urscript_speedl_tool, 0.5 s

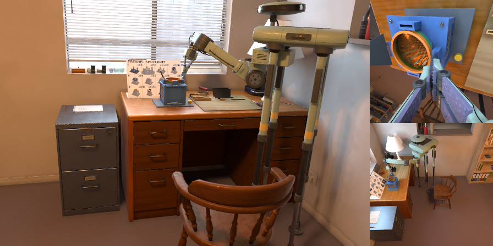R 13 344 2252, -30 91 -30, 90 38 24, 1. Base. Camera 576, 1 31 95, 100 -5 0

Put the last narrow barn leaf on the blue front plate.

speedl(in_tool([0.005, 0.009, 0.022, 0.00, 0.00, 0.00]), a=5)
rq_move(255)
set_base([0.000, 0.000, 0.000])
